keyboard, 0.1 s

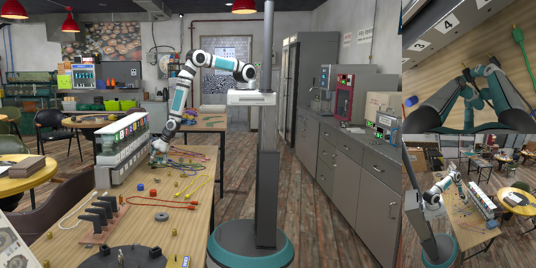R -292 536 1751, -52 86 -2, 86 52 4, 39, tips 0 28 100, 13 -1 144, 16 22 108, -16 22 108, -13 -1 144. Base. Camera 1418, 0 21 98, 100 1 0

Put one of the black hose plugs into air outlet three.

> a3 r5 s12
